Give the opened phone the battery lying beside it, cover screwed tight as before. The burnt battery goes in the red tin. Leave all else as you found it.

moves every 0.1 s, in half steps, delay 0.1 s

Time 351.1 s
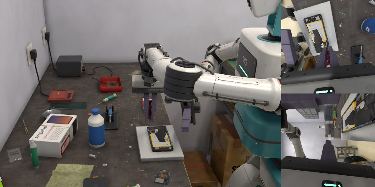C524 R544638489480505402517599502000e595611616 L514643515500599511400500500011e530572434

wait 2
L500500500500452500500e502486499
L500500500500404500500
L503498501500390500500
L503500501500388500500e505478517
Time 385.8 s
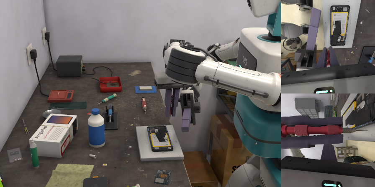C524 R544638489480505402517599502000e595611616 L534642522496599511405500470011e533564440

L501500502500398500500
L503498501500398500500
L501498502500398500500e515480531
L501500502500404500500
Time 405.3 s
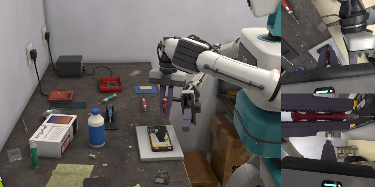C524 R544638489481505402516599502000e595611616 L529644522497599488596500472011e538563457

hold
hold
hold
hold
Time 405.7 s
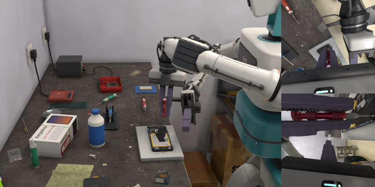C524 R544638489481505402516599502000e595611616 L529644522497599488596500472011e538563457

hold
hold
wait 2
L502500499
hold
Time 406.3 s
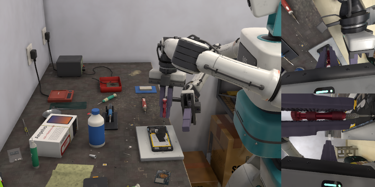C524 R544638489481505402516599502000e595611616 L529644522497599488596500472011e538563457

hold
hold
L497500499
hold
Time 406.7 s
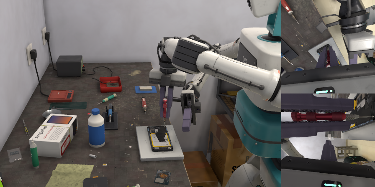C524 R544638489481505402516599502000e595611616 L529644522497599488596500472011e538563457

hold
hold
hold
hold
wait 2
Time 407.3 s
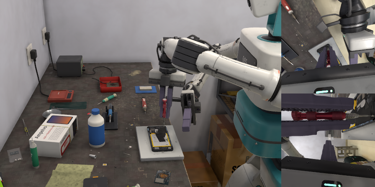C524 R544638489481505402516599502000e595611616 L529644522497599488596500472011e538563457

hold
hold
L502500499500506500500
L502500499500514500500
L500500500499516498500
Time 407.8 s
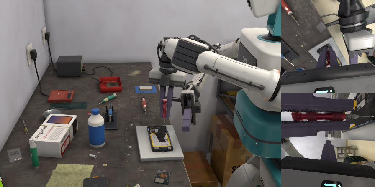C524 R544638489481505402517599502000e595611616 L529644522496599488595500468011e538563457

L498500501499516498500
L498500501499516498500
L500500500499514498500
L500500500499508498500
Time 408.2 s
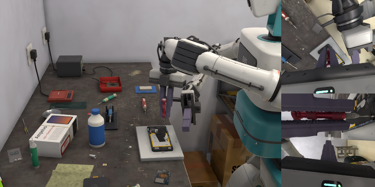C524 R544638489481505402516599502000e595611616 L529644522496599488590498457011e538564457

L500500500500504500500
hold
hold
hold
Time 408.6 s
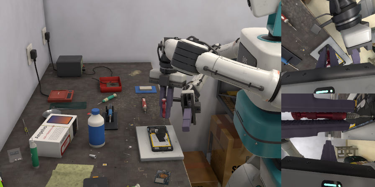C524 R544638489481505402516599502000e595611616 L529644522496599488589498454011e537564457

hold
hold
hold
hold
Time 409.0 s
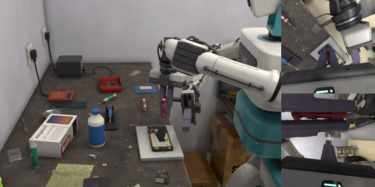C524 R544638489481505402516599502000e595611616 L529644522496599488589498454011e538564457

L500502500
hold
hold
hold
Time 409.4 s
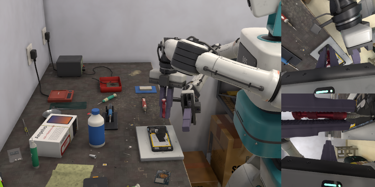C524 R544638489481505402517599502000e595611616 L529644522496599488589498454011e537564457

hold
L500502500
hold
L500502500
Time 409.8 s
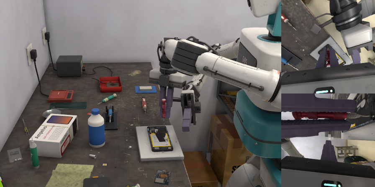C524 R544638489481505402516599502000e595611616 L529644522496599488589498454011e537564457

L500504500
hold
hold
hold
L502502499500546500500e498496494
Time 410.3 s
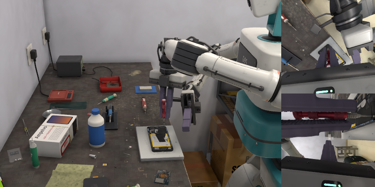C524 R544638489481505402516599502000e595611616 L529644522496599488589498454011e537564457

L502502499500594500500
L502504499500610500500
L502504499499610498500e491500471
L501504497499610498500
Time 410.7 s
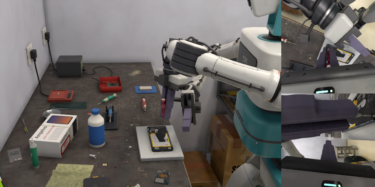C524 R544638489481505402516599502000e595611616 L529644522489599492551499414011e536564453

L501504497502610499500
L501504497501610497500e487510462
L501504497499610498500
L499504498500612500500
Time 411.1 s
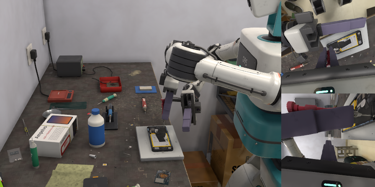C524 R544638489481505402516599502000e595611616 L529644522488599503469500405011e534565445

L499504498500612500500e490520470
L499504498499610498500
L497504499499610498500
L497504499500610500500e496520491
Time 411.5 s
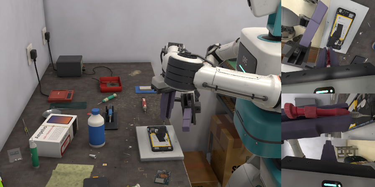C524 R544638489480505402516599502000e595611616 L529644521495599512408500460011e531569439

L497504499500610500500
L497504499500612500500
L498504501498612501500e502516521
L498504501498610501500
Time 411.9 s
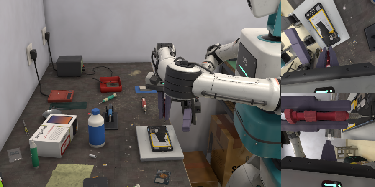C524 R544638489480505402517599502000e595611616 L529644521506599512409500542011e531574438

L499504503500610500500
L499504503502610499500e506512532
L499504503503610501500
L501504502501612502500e510500535
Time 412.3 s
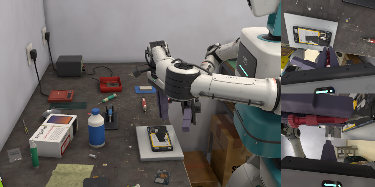C524 R544638489481505402516599502000e595611616 L528644521513599503471501596011e532576445

L501504502500612500500
L501504502500610500500
L501504502500610500500e509498529
L503504501500610500500
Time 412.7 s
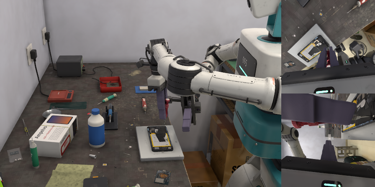C524 R544638489481505402517599502000e595611616 L528644522511599493553500585011e534577453

L503504501499602498500
L503504501499564498500
hold
L502504499502504499500
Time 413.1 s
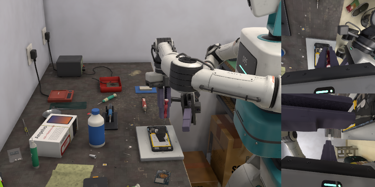C524 R544638489481505402516599502000e595611616 L529644522504599487595501532011e536576456

hold
hold
L500498500
L500492500499492498500
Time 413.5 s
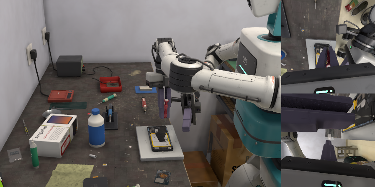C524 R544638489481505402516599502000e595611616 L529644522503599488595500530011e535576456

L500492500500450500500e499490498
L500496500500408500500e496496489
L497500499500390500500
L499502498500388500500e491502471
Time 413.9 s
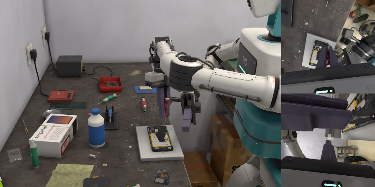C524 R544638490480505402517599502000e595611616 L529643522508599490578500563011e535576455

L499500498500388500500
L499498498500386500500
L499500498500386500500e489496463
L501500497500388500500
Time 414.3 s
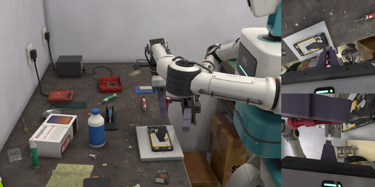C524 R544638489481505402517599502000e595611616 L528643522513599500502500600011e533576448

L501500497500388500500e493488466
L502500499499386498500
L502498499499386498500e497482477
L502500499498386501500
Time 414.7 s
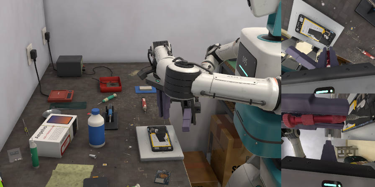C524 R544638489481505402517599502000e595611616 L529643521508599510425500566011e531574440

L502500499500386500500
L502500499500386500500e503476497
L500500500499386498500
L503500501499386498500e507474519
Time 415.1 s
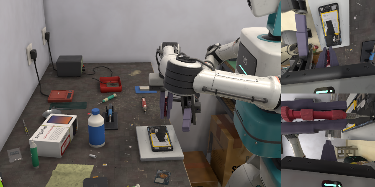C524 R544638489481505402517599502000e595611616 L529643521498599513401500485011e531569438

L503500501500386500500
L503500501500388500500
L501500502500386500500e512482534
L501500502500386500500
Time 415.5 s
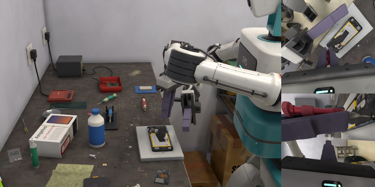C524 R544638489481505402517599502000e595611616 L529643521489599506448500415011e533565443

L501498502500386500500
L499498503501386502500e514488535
L499500503501386502500
L499500503500388500500
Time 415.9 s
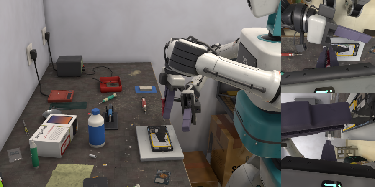C524 R544638489481505402516599502000e595611616 L529643522488599496533500406011e536562451

L498500501500388500500e510500526
L498500501501394502500
L500500500501436502500
L500500500502478499500
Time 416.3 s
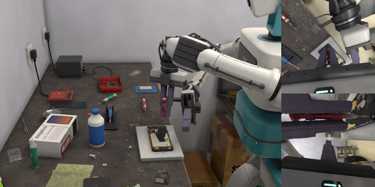C524 R544638489481505402517599502000e595611616 L529643522495599488593500463011e538562457

L500500500
hold
hold
L500502500
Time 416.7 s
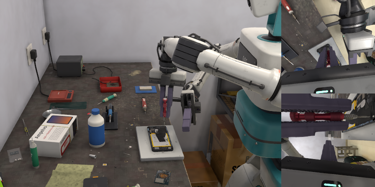C524 R544638489481505402516599502000e595611616 L529643522497599488596500472011e538562457

L500504500
L500508500
L500510500
hold
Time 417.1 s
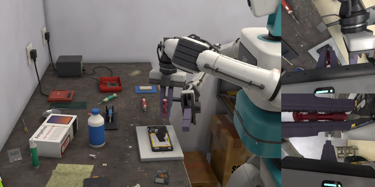C524 R544638489481505402516599502000e595611616 L529644522497599488596500472011e538562457

hold
L500504500500548500500
L502504499500598500500
L502504499500614500500
L502504499500614500500
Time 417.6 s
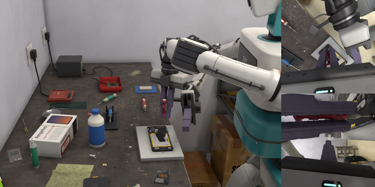C524 R544638489481505402516599502000e595611616 L529644522492599490580500440011e537563455

L501504497499614498500e488504470
L501506497497614499500
L501506497497614499500
L500504496499616498500e488512464
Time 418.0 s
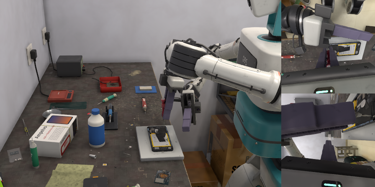C524 R544638489481505402516599502000e595611616 L530644522487599500505500400011e534564448

L499506496499616498500
L499506496500614500500
L499506498500614500500e492520475
L499506498498616501500
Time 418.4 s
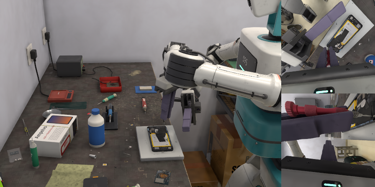C524 R544638489481505402516599502000e595611616 L529644521491599510427500432011e532568440

L497506499498616501500
L497506499500614500500
L497506499500614500500e499518507
L498506501500616500500
